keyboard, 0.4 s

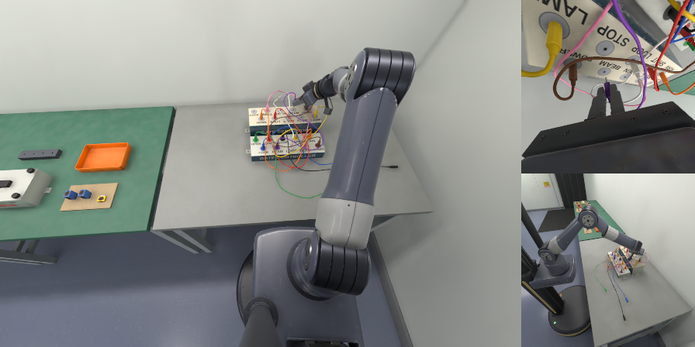R 157 595 698, -52 75 41, -61 1 -79, 10. Base. Camera 740, 0 87 50, 100 0 0

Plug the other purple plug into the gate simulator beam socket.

> f13 x10
